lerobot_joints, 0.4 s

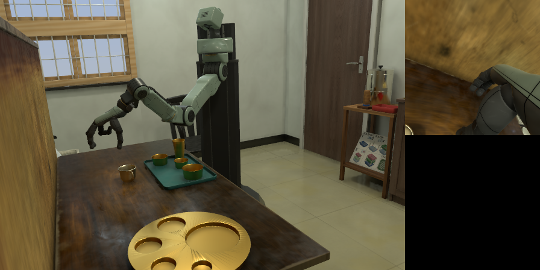R joints 23 58 68 -37 -98 45, 730 -406 847, 2 -11 -99, 13 -98 11, 86, tips 19 3 148, 31 109 150, 8 109 150, -14 48 79. Torso joints 364. Base. Camera 1885 134 1185, -96 -12 -25, -11 99 -5
{"j1.pos": 23.2, "j2.pos": 57.8, "j3.pos": 67.8, "j4.pos": -36.6, "j5.pos": -97.6, "j6.pos": 44.7, "grip.pos": 75, "thumb_x.pos": 19.5, "thumb_y.pos": 3.5, "thumb_z.pos": 148.4, "index_x.pos": 30.9, "index_y.pos": 109.0, "index_z.pos": 149.9, "middle_x.pos": 8.2, "middle_y.pos": 108.7, "middle_z.pos": 149.5, "ring_x.pos": -13.5, "ring_y.pos": 48.3, "ring_z.pos": 79.4, "t1.pos": 363.6, "forward.pos": 0.0, "left.pos": 0.0, "turn_left.pos": 0.0}

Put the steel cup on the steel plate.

{"j1.pos": 16.0, "j2.pos": 59.3, "j3.pos": 66.7, "j4.pos": -37.9, "j5.pos": -99.8, "j6.pos": 46.4, "grip.pos": 74, "thumb_x.pos": 18.8, "thumb_y.pos": 3.2, "thumb_z.pos": 148.3, "index_x.pos": 30.9, "index_y.pos": 108.8, "index_z.pos": 149.9, "middle_x.pos": 8.2, "middle_y.pos": 108.3, "middle_z.pos": 149.5, "ring_x.pos": -13.5, "ring_y.pos": 48.3, "ring_z.pos": 79.5, "t1.pos": 363.5, "forward.pos": 0.0, "left.pos": 0.0, "turn_left.pos": 0.0}
